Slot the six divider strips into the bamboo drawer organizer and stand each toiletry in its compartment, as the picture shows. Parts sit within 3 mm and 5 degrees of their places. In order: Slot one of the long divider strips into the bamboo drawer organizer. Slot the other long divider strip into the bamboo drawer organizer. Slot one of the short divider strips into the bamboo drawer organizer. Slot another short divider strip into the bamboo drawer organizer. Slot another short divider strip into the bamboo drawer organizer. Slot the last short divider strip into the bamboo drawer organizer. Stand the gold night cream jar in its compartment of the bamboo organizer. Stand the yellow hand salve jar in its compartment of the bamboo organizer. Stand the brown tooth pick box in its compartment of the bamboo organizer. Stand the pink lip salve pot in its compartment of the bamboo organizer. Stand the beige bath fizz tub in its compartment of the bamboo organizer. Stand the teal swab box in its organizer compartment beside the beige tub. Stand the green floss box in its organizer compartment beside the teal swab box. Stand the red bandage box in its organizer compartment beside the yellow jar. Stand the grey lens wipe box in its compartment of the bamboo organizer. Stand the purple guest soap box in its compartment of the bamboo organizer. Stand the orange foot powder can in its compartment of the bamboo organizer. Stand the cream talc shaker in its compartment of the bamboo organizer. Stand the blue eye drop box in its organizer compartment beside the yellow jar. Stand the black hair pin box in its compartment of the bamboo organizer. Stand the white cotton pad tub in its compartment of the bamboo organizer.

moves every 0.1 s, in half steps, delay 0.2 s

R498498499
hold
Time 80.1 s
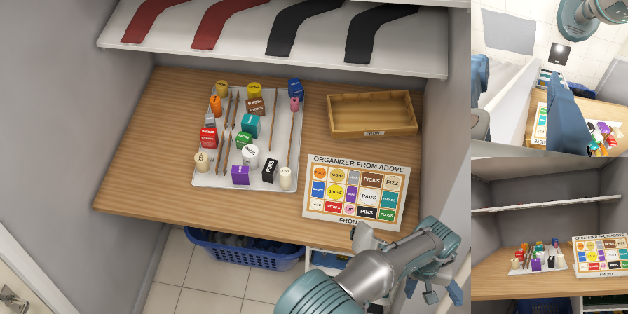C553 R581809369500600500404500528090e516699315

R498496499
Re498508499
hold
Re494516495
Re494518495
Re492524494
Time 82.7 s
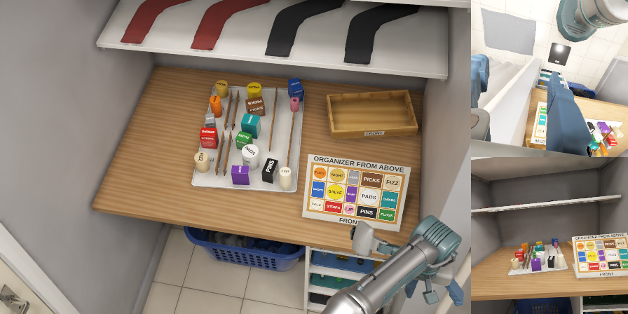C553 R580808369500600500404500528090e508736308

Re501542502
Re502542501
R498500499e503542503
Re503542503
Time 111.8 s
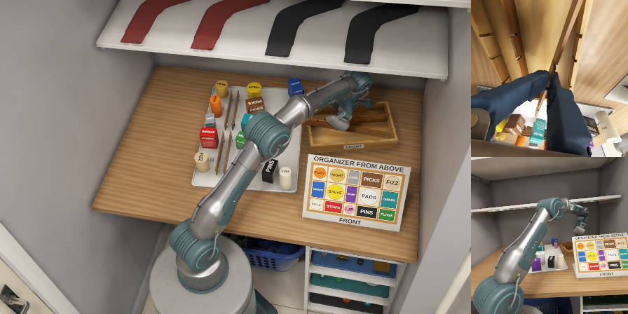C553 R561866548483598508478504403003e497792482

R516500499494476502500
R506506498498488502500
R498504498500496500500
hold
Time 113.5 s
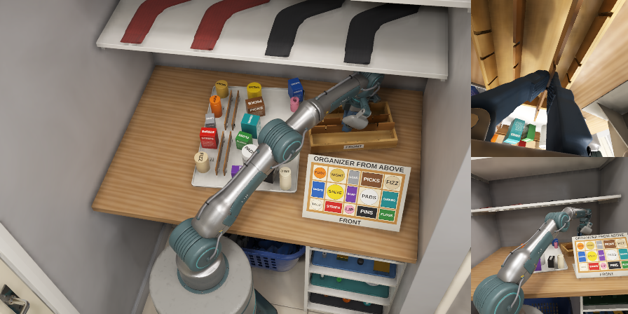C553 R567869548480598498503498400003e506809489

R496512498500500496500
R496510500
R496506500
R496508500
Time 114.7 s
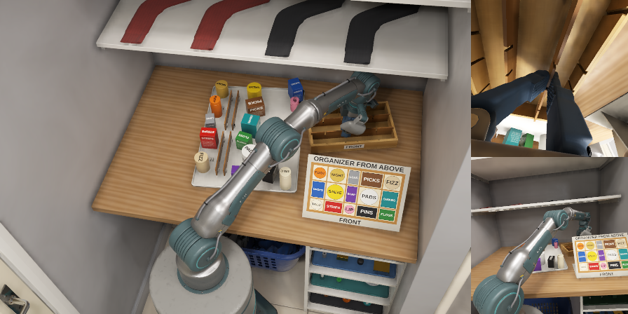C553 R567877548483599498503498400003e505806489

R496508500
hold
hold
R498498498
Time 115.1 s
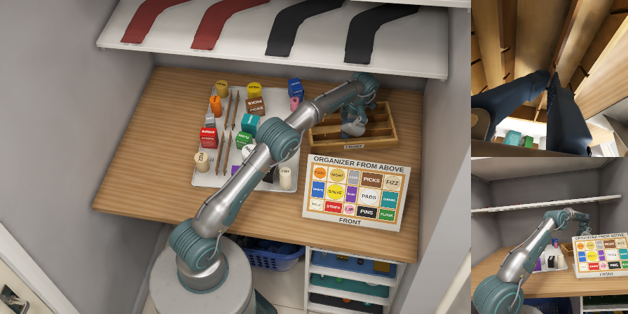C553 R567878548484599498503498400003e505806489

hold
hold
hold
R498496498
hold
hold
hold
R496496498500500500510
R496498498500500500506
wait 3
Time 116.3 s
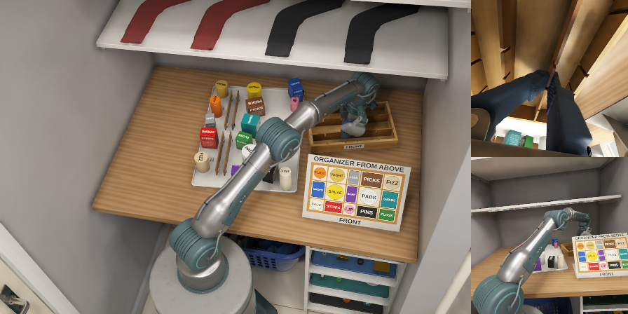C553 R567878548483599497503498400010e505806489

R498496498
R498492496
R498478496
R496466496
R492462498500502500500
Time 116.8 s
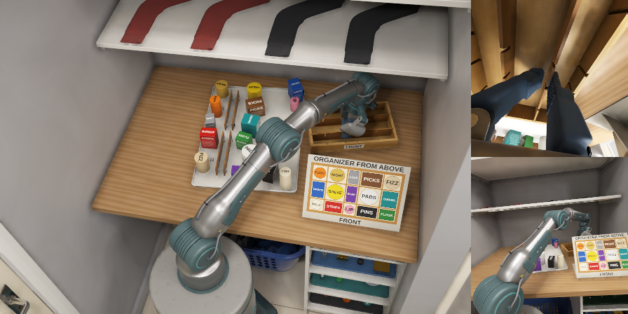C553 R567878547483599497503498400012e505806489

R486464500500506500500
R466468504500516504500
R442474508502528506500
R415480521502540508500
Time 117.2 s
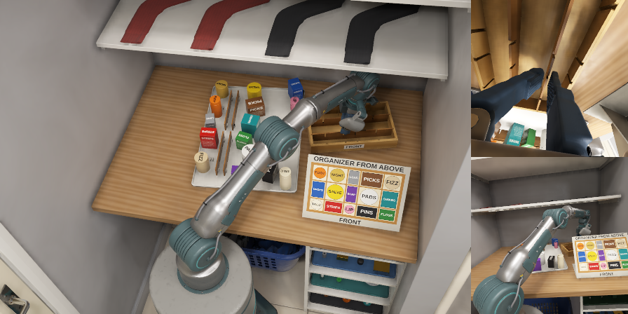C553 R565871547483599498500498400012e504804488

R395482532503550510500
R385488542504554511500
R383492549505556511500
R381492552508558510500
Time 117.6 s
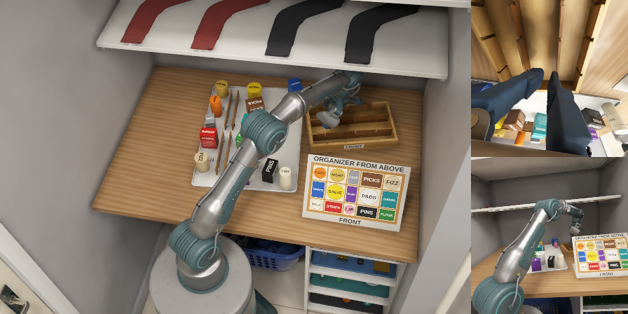C553 R547867553477597506470499405012e495792485

R381490553508558507500
R383488551507556507500
R382488551508556507500
R384486550507556504500
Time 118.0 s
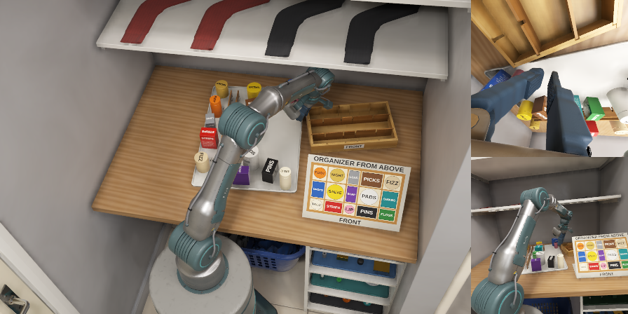C553 R523866564477595520434500425012e481780481

R384484549507556504500
R384484550507556504500
R388486548507554504500
R395488546506552502500
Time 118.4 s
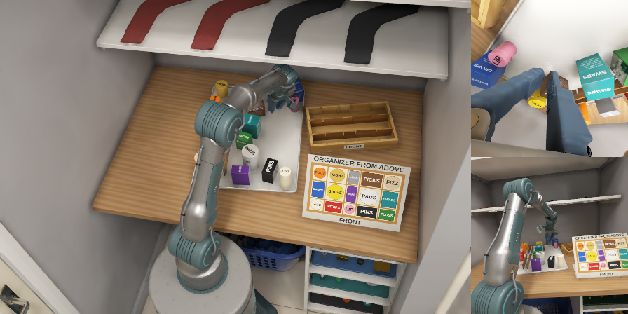C553 R499864575485593533409501458012e465771477

R404494542506548502500
R412498539506544501500
R421502535506538501500
R439506528506530500500
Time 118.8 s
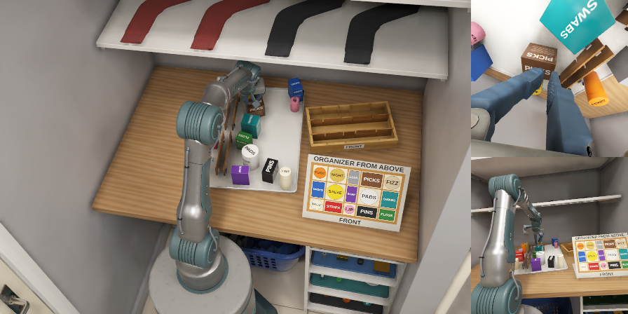C553 R478863584498592539400501493012e453768475

R456510519504520500500
R479516510502512502500
R492520501
R502514498
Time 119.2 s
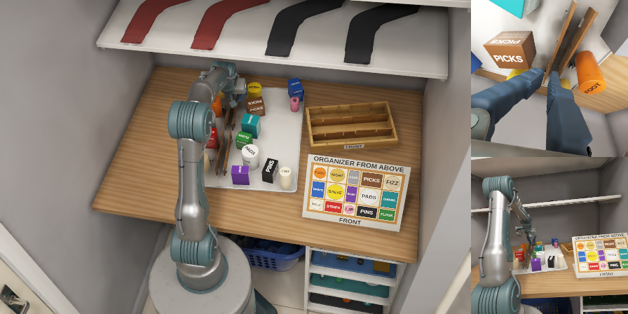C553 R466865590506591542401501512012e447768477

hold
hold
hold
hold
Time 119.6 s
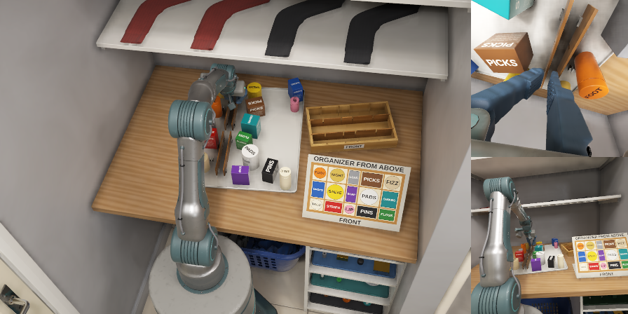C553 R466867590506591542401500513012e447768479

hold
R502498498
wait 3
R499506496
R499514496
R500524498
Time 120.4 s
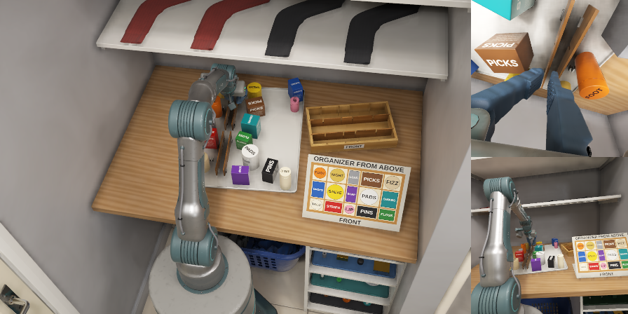C553 R467868590505591542401500513012e447768479

R500528500
R500530498
R500528498
R502518498
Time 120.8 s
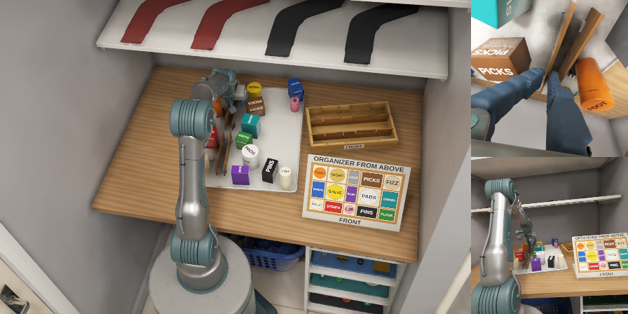C553 R467873590505591542401500513012e447769480

R504510497502500500488
R504502497
hold
hold
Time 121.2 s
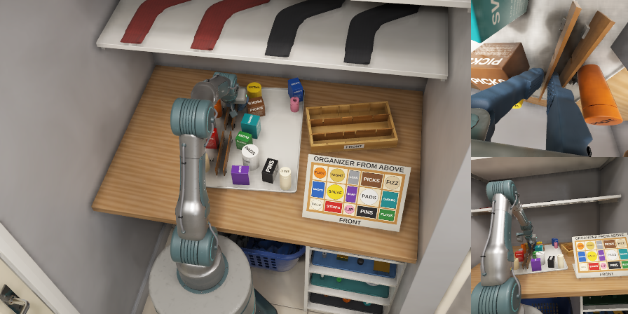C553 R467877590506590543401500513012e448770482

R500498498
hold
R500496498
R500482498
R500466498
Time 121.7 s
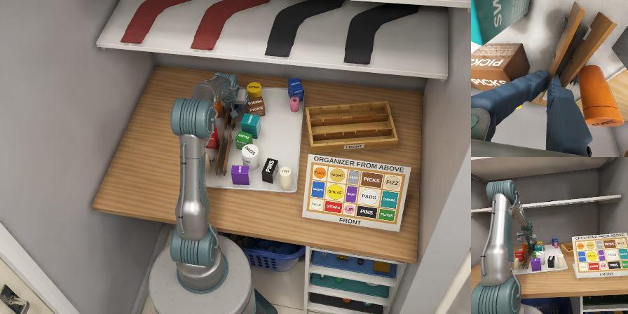C553 R467877590506590543401500513002e448770482

R501454496502506500500
R505448493504512501500
R512444486508526501500
R519442482511540502500
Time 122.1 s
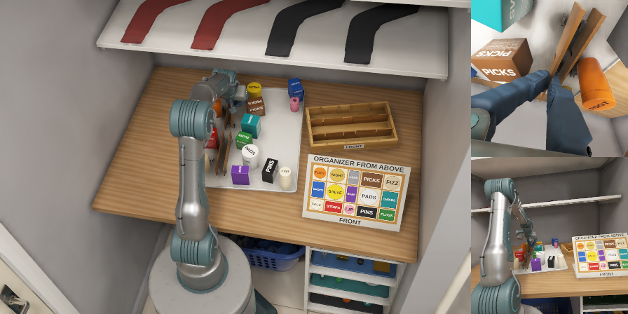C553 R467871590507590543401500516002e447769480

R526452481510548500500
R534466482508550499500
R542478481505554497500
R545484478503558498500
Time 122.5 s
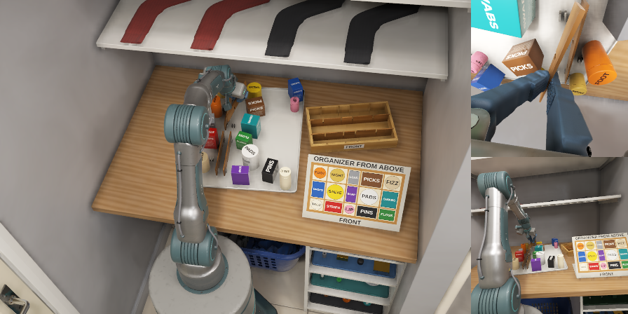C553 R472860587519587546410497543002e445765472

R552492477502564496500
R561500475502568496500
R570508471500576494500
R579512467500582493500
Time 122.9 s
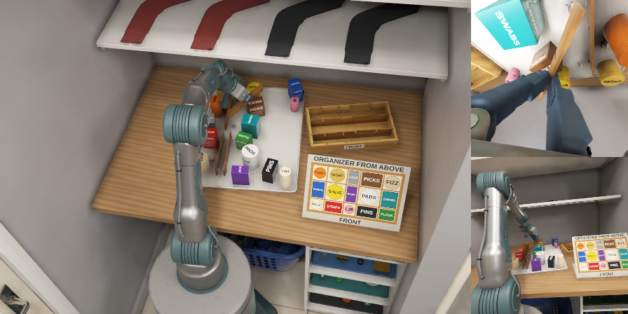C553 R482858582537586536435496576002e444765472

R584520462498584490500
R587524455497584491500
R588526451496584489500
R588524450494584490500
